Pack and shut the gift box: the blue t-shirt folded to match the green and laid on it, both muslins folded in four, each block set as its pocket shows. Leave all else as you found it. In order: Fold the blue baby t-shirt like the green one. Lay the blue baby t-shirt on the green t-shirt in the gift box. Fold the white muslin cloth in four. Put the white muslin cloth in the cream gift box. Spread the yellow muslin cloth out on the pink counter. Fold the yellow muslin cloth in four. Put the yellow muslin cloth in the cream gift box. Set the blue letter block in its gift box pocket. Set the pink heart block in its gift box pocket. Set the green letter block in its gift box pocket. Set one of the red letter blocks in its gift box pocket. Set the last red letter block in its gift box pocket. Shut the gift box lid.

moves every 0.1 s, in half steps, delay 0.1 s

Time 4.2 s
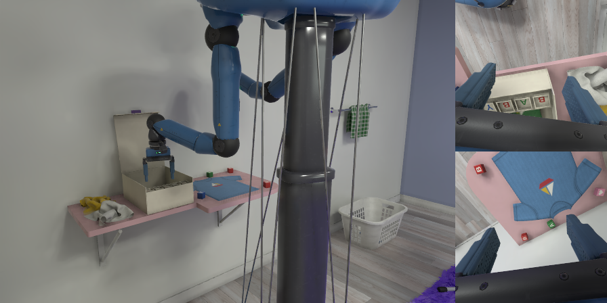C512 R499545679500600500404500473094e549511621 L428597569500600500404500473094e497554532

hold
R504504498500496500500 L506498508500504500500
R508512496500488500500 L515498523500512500500
R514520496500482500500 L521498535500518500500
R517524498500478500500 L525496542500520500500
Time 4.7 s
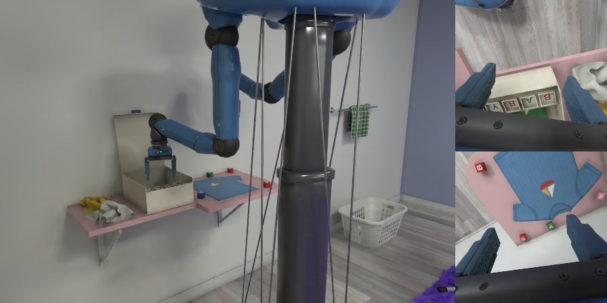C512 R501547678500600500406500465094e550514620 L430597574500600500402500480094e497554532

R518528497500474500500 L529494547500522500500
R519530495500472500500 L531494551500526500500
R521532494500472500500 L532496555501528498500
R521530494500472500500 L536496558501528498500
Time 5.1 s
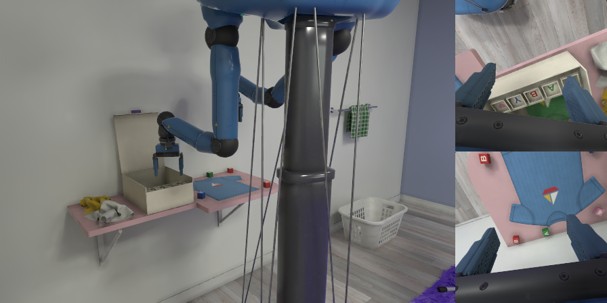C512 R505554677500600500415500447094e554519618 L437596585500600499400500499094e495554533

R521528494500472500500 L536494560500528500500
R521526494500474500494 L536494560500528500500
R521524494500476500500 L537494559501528498500
R521524494500476500488 L539492560501528498500
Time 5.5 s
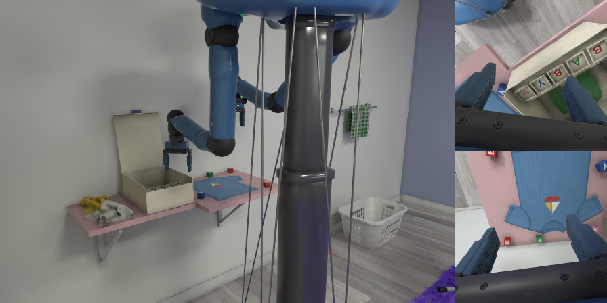C512 R510560676500600500428500431094e557524616 L445595598500600499402500521094e493554536

R519522492500474500500 L537492559501528498500
R520522491500474500490 L536492558503526500493
R520520491500474500500 L538492554500524500500
R520522491500474500494 L538488554500524500486
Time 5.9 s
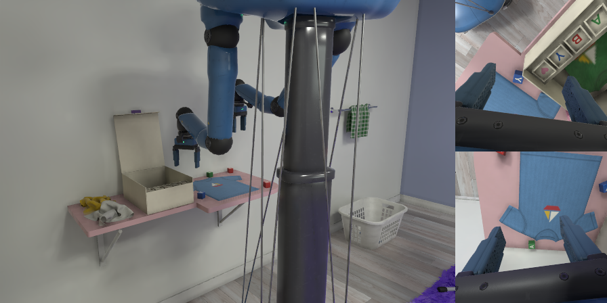C512 R514565674500600500443500418077e561528613 L454593611500600499408500540094e490553542

R522520492500472500500 L540488556501526498500
R523520491500472500494 L543486558501526498491
R523520491500472500500 L544482560500526500500
R522520489500472500494 L546480561500528500493
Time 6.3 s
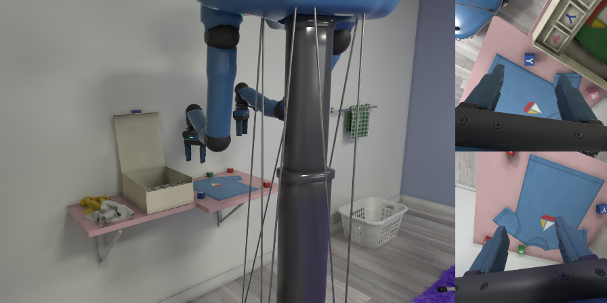C512 R519570672500600500462500407065e564532610 L463590624500600499418500557072e489552551

R520518491500472500500 L546480561501528498500
R520520491500472500494 L546480561501528498492
R520518491501474498500 L544480560501528498500
R519516490501474498494 L544478557500526500493
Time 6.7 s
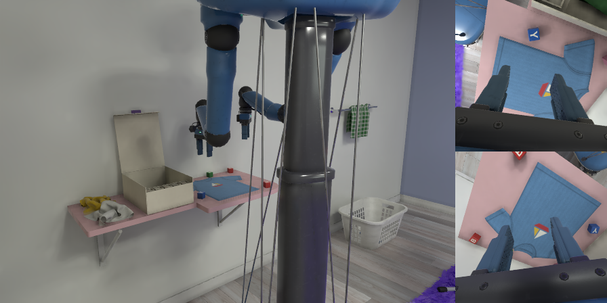C512 R524574670500600500482500402053e568536607 L473586637500600500432500574057e489549562

R518514491500476500500 L544478554500524500500
R518514491498478499495 L541480551501524498493
R516514493498480499500 L536482548501522498500
R514514493500482500494 L534484543500520500493
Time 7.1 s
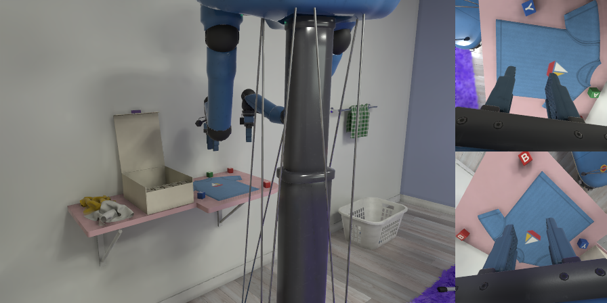C512 R527577669500600500500500400042e570538604 L482582648500600500447500585043e491545572

R512510495500484500500 L529486537500518500500
R511508493500486500500 L523488532503514500500
R507506495500492500500 L515490520503508500500
R503502497500496500500 L506494508500504500500
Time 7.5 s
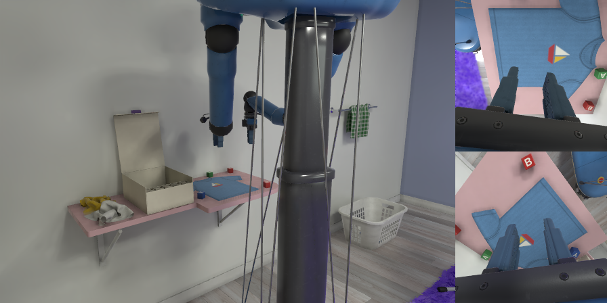C512 R529579668500600500510500400036e572540603 L487579655500600500456500590036e492542578

hold
hold
hold
B502499502
B505495507
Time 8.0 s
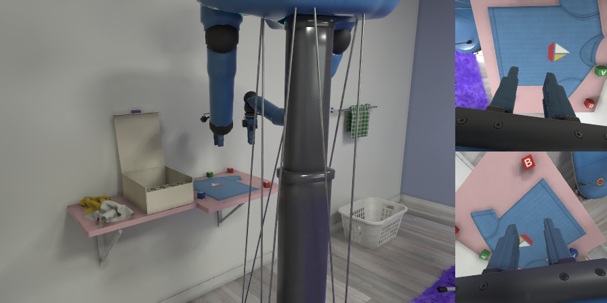C512 R529579667500600500510500401036e572540603 L487579656500600500457500590036e492541579

B511491514
B516487521
B521483528
B525480533
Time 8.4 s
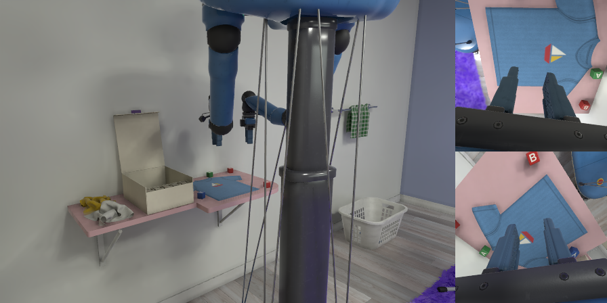C512 R525579672500600500515500401036e571540612 L483579658500600500452500588036e493541583

B529478537
B532474543
B533472543
B532475541
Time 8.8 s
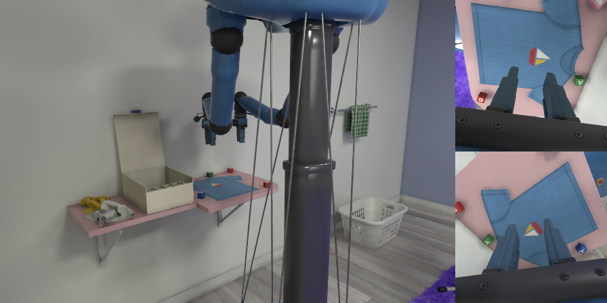C512 R513581687501600499527499404036e568542627 L473581668500600499442501582036e493543589

B530476541
B528478538
B527480535
B525482531
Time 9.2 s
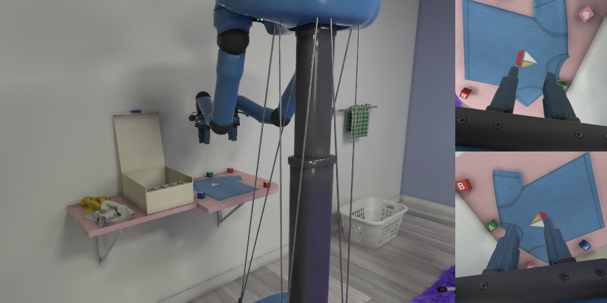C512 R503578693500600500538500408036e563542643 L466578670500600500433500574036e493543596

R496506505 B520485526
L501502498 B515488519
B509492512
B504496506
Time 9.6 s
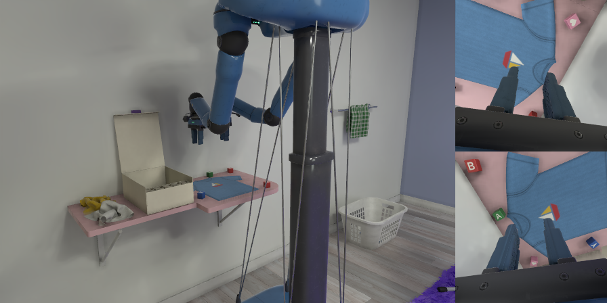C512 R493580701501600499545499411036e559542652 L458580675500600499428501569036e492543600

hold
hold
hold
hold
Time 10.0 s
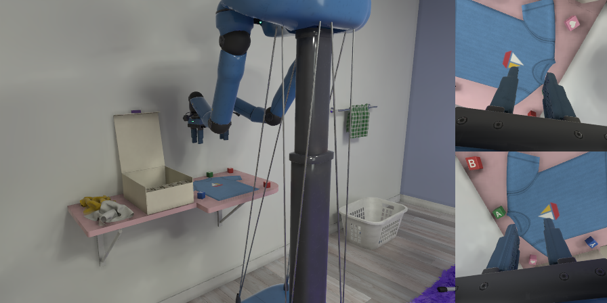C512 R493579699500600500546500411036e559542652 L458579673500600500427500568036e492543600

hold
hold
hold
hold
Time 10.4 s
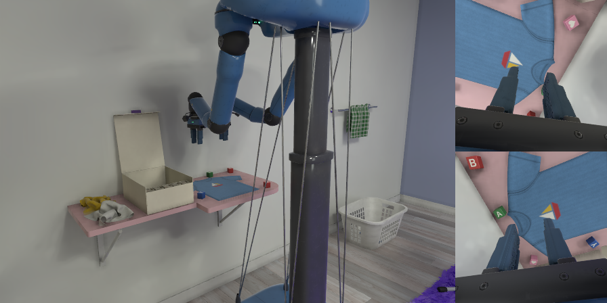C512 R493579700500600500545500411036e559542652 L458579674500600500427500568036e492543600

hold
R503500497
R503508500e483492517 L501508498e488492521
R503520500e482502519 L503518497e487504523
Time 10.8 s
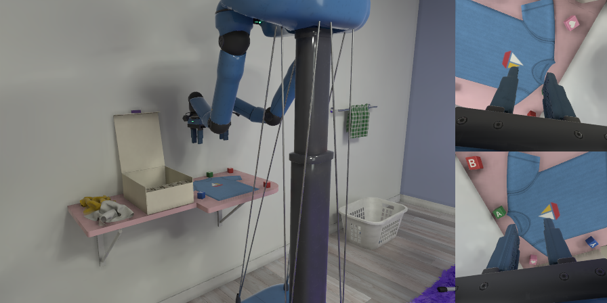C512 R493579700500600500546500411036e559542652 L458579673500600500427500568036e492544600

R503532497e480516518 L503530497e487518523
R501542496e482526516 L503542497e487526523
R501550496e483528517 L503552497e488530521
R503550497e483528517 L503552497e488528521
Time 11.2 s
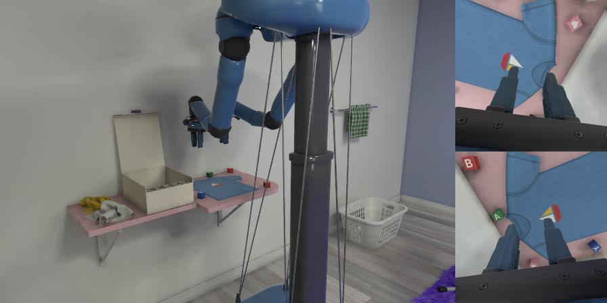C512 R493587700500600500545500411036e559550652 L458587673500600500427500568036e492552600

R501544498e483526517 L501544498e488526521
R501540498e483526517 L501540498e487526523
R503540497e483526517 L503540497e487528523
R503540497e483526517 L503540497e488528521
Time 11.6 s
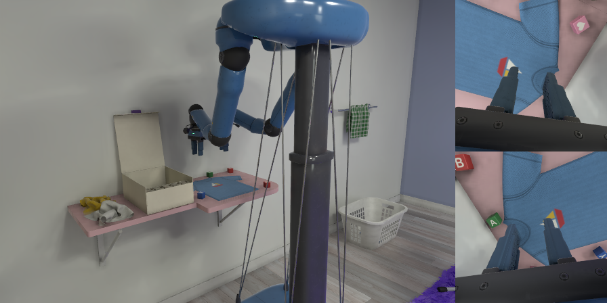C512 R493597700500600500545500411036e559559652 L458597674500600500427500568036e492561600

R503542497e483526517 L503542497e488528521
R501540498e483526517 L503540497e488528521
R501538498e483526517 L501540496e488528521
R501538498e483526517 L501540498e488528521
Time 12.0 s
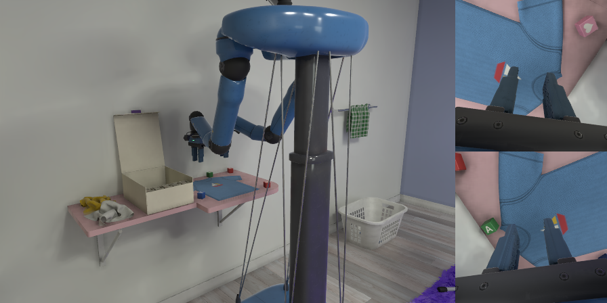C512 R493606700500600500545500411036e559568652 L458606673500600500427500568036e492570600

R503540497e483528517 L501540498e488528521
R503536497e483528517 L501534498e487528523
R503524497e480520518 L503522497e487520523
hold
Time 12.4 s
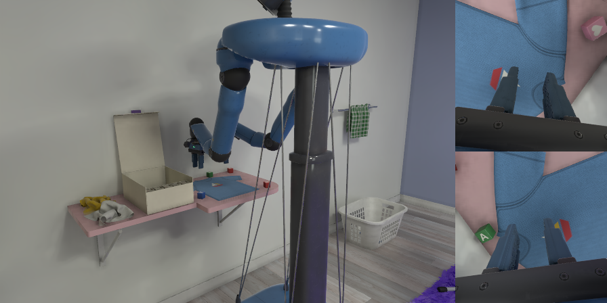C512 R493614700500600500545500411036e559577652 L458614673500600500427500568036e492578601

L501502498
hold
hold
hold
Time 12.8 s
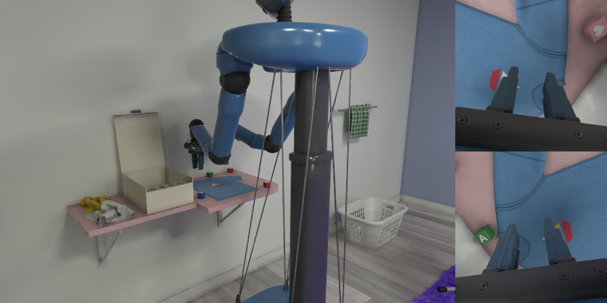C512 R493614700500600500545500411036e559577652 L458614673500600500427500568036e492578601

R496512505 L496512505
R490524512 L490522512
R486530520 L485530519
R484534523 L482534522
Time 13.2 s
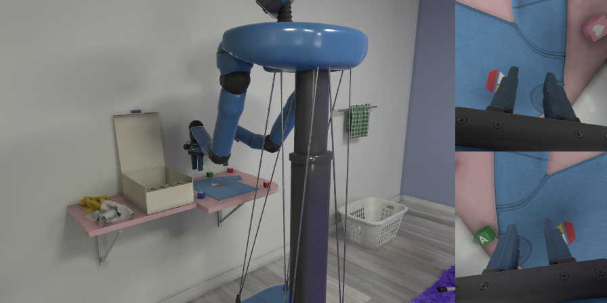C512 R492618702500600500545500411036e557576654 L456617675500600500427500568036e491577603

R484538523 L482538522
R482538522 L481538523
R484538520 L482538522
R486534520 L485534519
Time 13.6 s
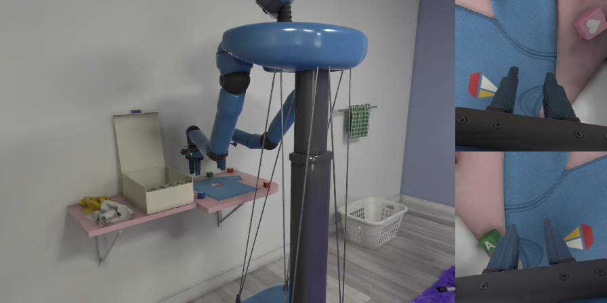C512 R487626707500600500546499411036e553572658 L452626681500600499427501569036e488574607

R491532514 L490532512
R495528506 L495528506502498501500
R499522502 L498524499
R501518498 L500518497
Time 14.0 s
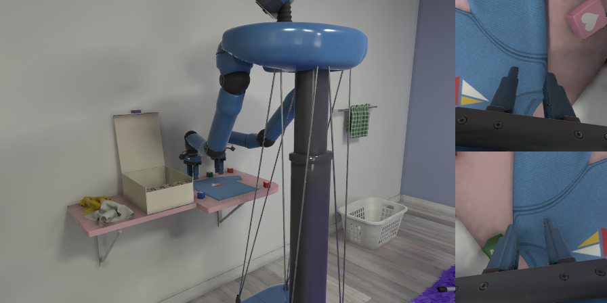C512 R485633711500600500545499411036e551570660 L449633684500600500427500568036e487572609

R504516495 L503516497
R504516495 L503516497
R503514497 L503514497
R503512497 L503510497
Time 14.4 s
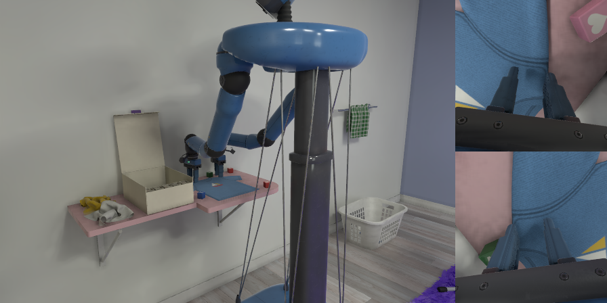C512 R485637711500600500545500411036e551570660 L449637684500600500427500568036e486572609

R505508497 L503508497
R505506497 L503508497
R503504497 L503504497
R503504497 L503504497
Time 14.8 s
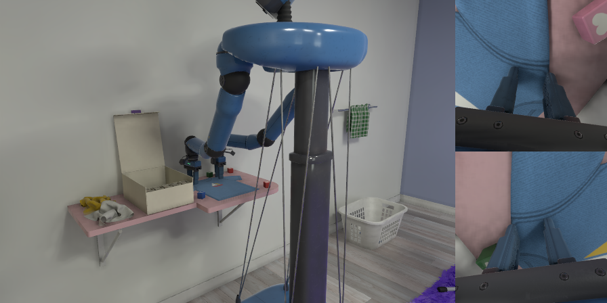C512 R485639711500600500545500411036e551570660 L449639684500600500427500568036e486572609

hold
R504502495 L501502496
hold
hold
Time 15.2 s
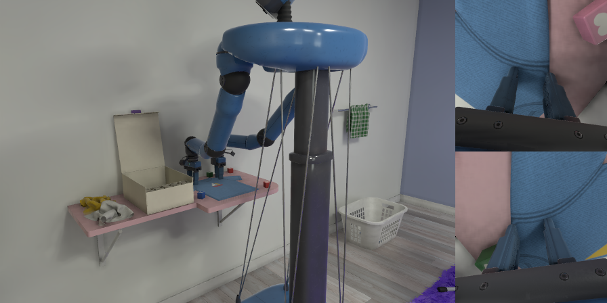C512 R485639711500600500545500411036e551570660 L449639684500600500427500568036e486572609

hold
hold
hold
R504502495 L504502495
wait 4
R504502498500500500495 L502502494500500500495
hold
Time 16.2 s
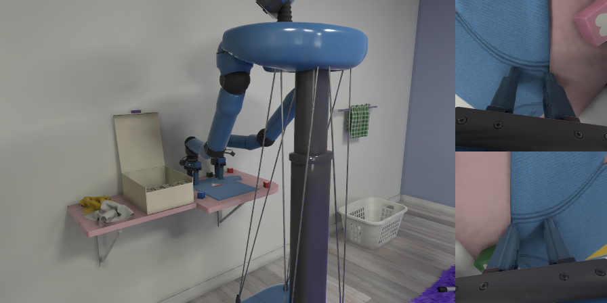C512 R485639710500600500545500411036e551570660 L449639684500600500427500568036e487572609

L503502497
hold
hold
hold
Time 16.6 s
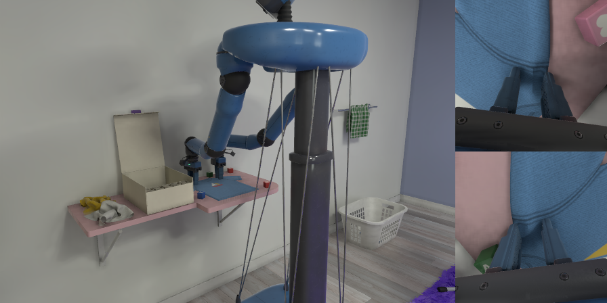C512 R485639710500600500545500411031e551570660 L450639684500600500427500568031e486572609

R503502497500500500497 L501502498500500500496
R503502497500500500497
hold
R503502497502500501495 L500502497502500501496
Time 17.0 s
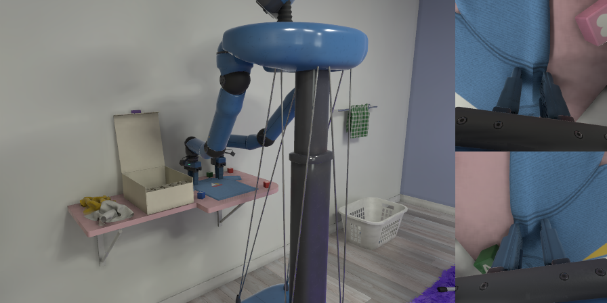C512 R485639710500600500545499411028e551570660 L450639684500600499427501568027e486572609

hold
hold
L503502497
R504504498500500500496 L503502497500500500496
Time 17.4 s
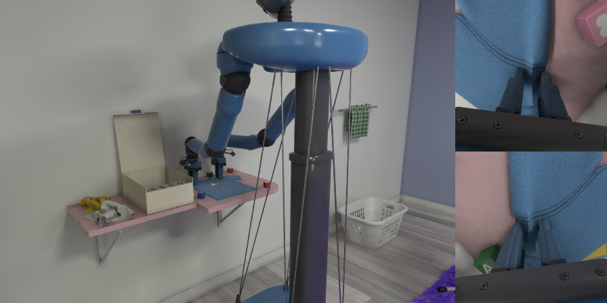C512 R485639710500600500545500411023e551570660 L450639684500600500427500568023e487572609

hold
R504502498500500500496 L500502497500500500496
hold
hold
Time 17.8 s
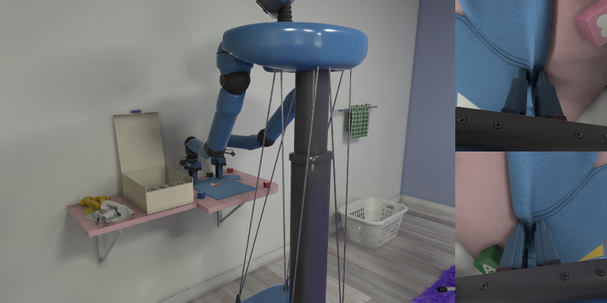C512 R485639710500600500545500411016e551570660 L450639684500600500427500568016e486572609

R503504497501500498496 L501502498500500500496
hold
R504502498500500500500
R503504500500500500497 L500502497502500501497
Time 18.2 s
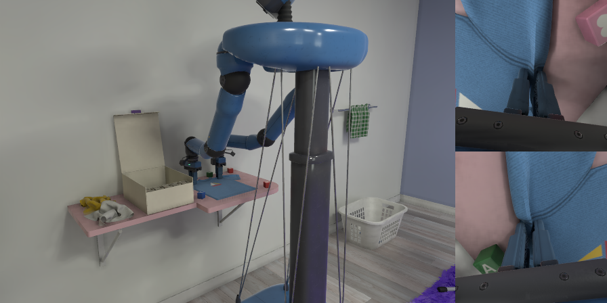C512 R485639710500600500545500411012e551570660 L450639684500600500427501568012e486572609

R503504500500500500497 L501502498502500501497
L501502498500500500497
hold
hold
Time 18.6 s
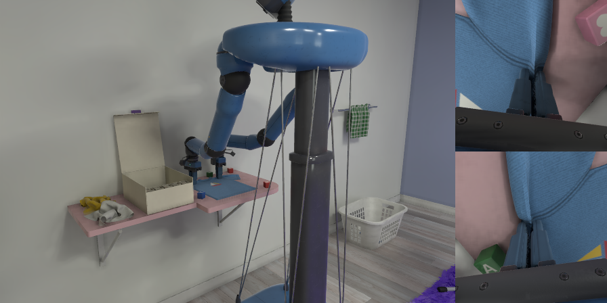C512 R485639710500600500545500411008e551570660 L450639684500600500427500568009e486572609

L501502496500500500509
R504504498500500500497 L501502496500500500497
hold
R504504498500500500497 L501502498502500501497
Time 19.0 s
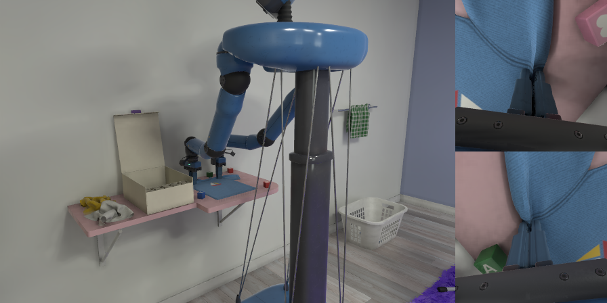C512 R485639710500600500545500411004e551570660 L449639684500600500427500568005e486572609

hold
hold
R504504498501500498504
L503502497500500500497
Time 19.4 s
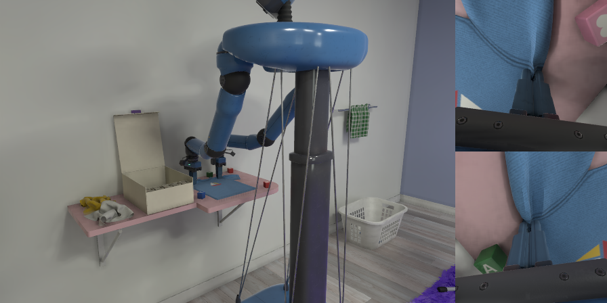C512 R485639710500600500546500411004e551570660 L449639684500600500427500568004e486572609

hold
hold
L500502497500500500504
hold
hold
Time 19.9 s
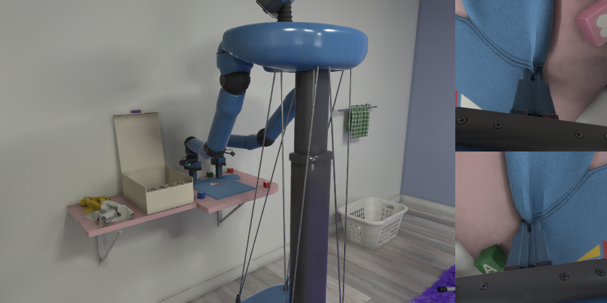C512 R485639710500600500546500411004e551570660 L449639684500600500427500568004e486572609

hold
hold
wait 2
R504496498502500501500 L503494497
R504488498 L503486497502500501500
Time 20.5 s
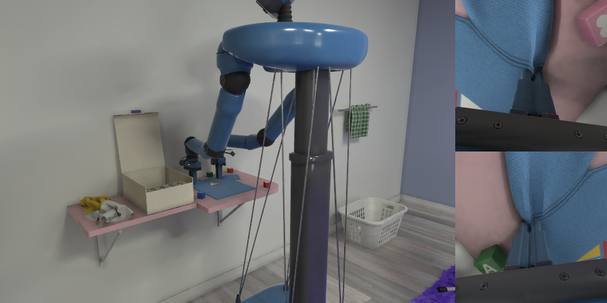C512 R485639710500600500546500411004e551570660 L449639684500600500427500568004e487572609

R503480497502500501500 L503480497503500503500
R503474497503500503500 L503476497
R503472497503500503500 L504472495502500504500
R501470498503500503500 L503468497
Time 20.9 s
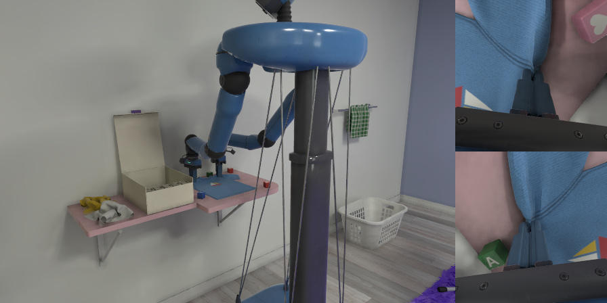C512 R485635710499600501546502411004e553572658 L450635684499600502427498568004e488574607

R503468500503500503500 L501468496503500503500
R504466498506500502500 L500466497505500504500
R503462500507502504500 L503464497506500505500
R504456501506502505500 L506458499506500505500
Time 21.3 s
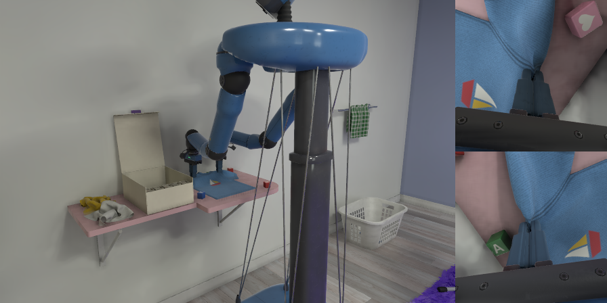C512 R485627711497600505546506411004e554573657 L450627684496600505427494568004e489575605

R506452502509500508500 L506452502509500508500
R509448505511500509500 L506446505512500510500
R509442508514500509500 L509442508514500511500
R510438510515500510500 L510438510514500511500
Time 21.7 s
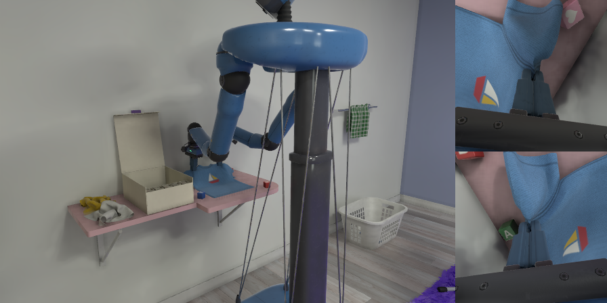C512 R486616712491599512545515412004e557575655 L451616685490599513427484567004e491577603

R508436509517500511500 L508438509515500513500
R511438509517500514500 L508438509517500511500
R510440510517500514500 L510438510517500511500
R510440510517500511500 L510440510515500513500
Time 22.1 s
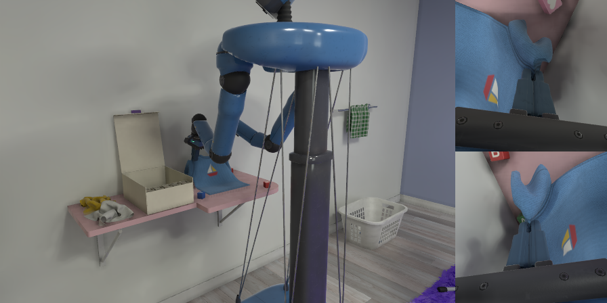C512 R488602714481595524543530415004e560578653 L452602688482595524429470564004e493578602

R508444509515500510500 L509446508514500511500
R506450508514500509500 L506450508512500510500
R506454508512500507500 L505452507512500510500
R505456507511500509500 L505454507511500509500
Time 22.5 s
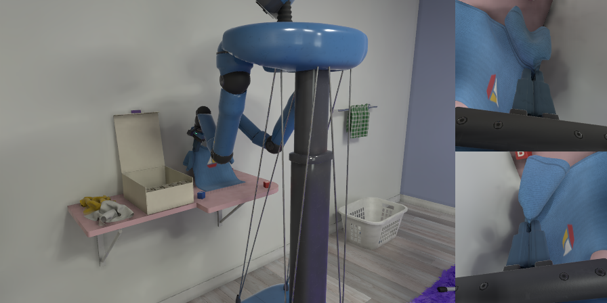C512 R489590717474590534540542419004e561578653 L454590690474590534432458560004e495578603

R505456507511500509500 L505456507511500509500
R505456507511500509500 L505456507511500509500
R505456507511500509500 L505458507511500509500
R505456507512500507500 L505458507511500509500
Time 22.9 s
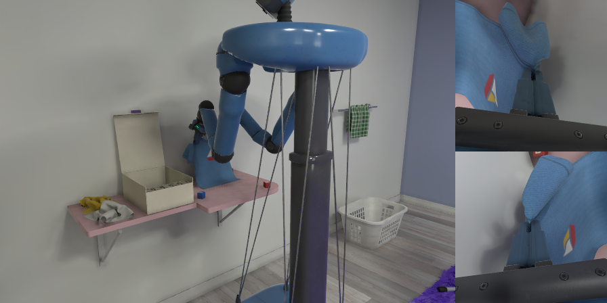C512 R490580719468586541537551422004e561578653 L455580692469586541435449556004e496577604

R505458507512502507500 L505458507509500508500
R503462505509502508500 L505460507509500508500
R503464505509500508500 L503464505509500508500
R506466505511500506500 L503466505509500508500
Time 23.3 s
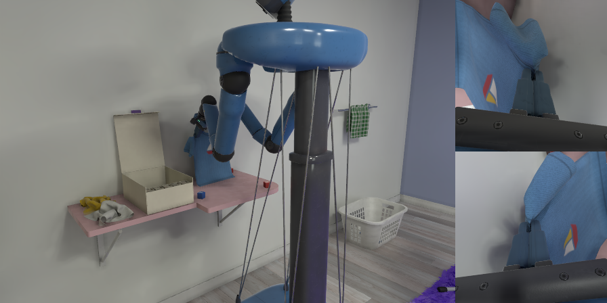C512 R490571721464580547533559426004e560577654 L455571694464580547438442552004e496576606

R505468504509500505500 L505468504509500508500
R503472503508500506500 L503472503508500506500
R503476503506500505500 L503476503506500505500
R503482503505500504500 L503480503505500504500
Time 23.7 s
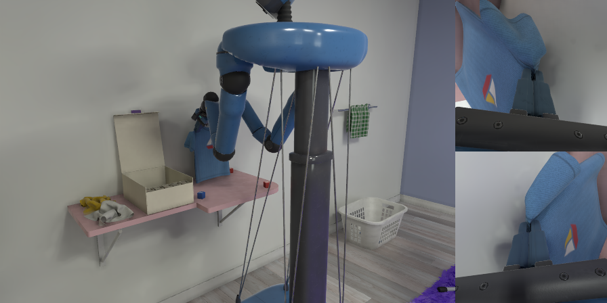C512 R491564722460576552531564430004e560577654 L455564695461576552441436549004e497576607

R502490501 L503490500
R503496500
hold
hold
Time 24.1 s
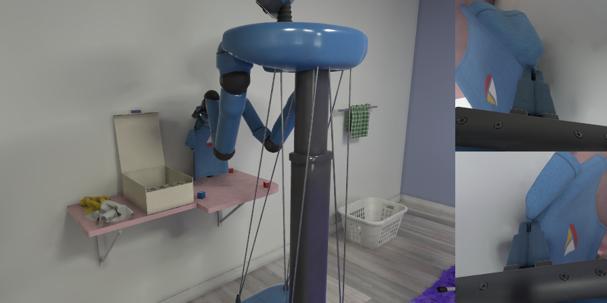C512 R491562722460575553530566431004e560577655 L456562695460575553442434548004e497575608

hold
hold
hold
R503500497
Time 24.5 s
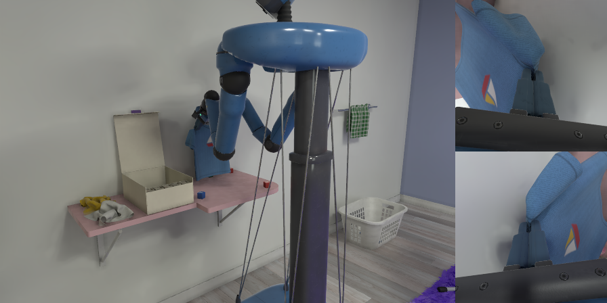C512 R491562722460575553530566431004e560577655 L456562695460575553442434548004e497575608

hold
hold
hold
hold
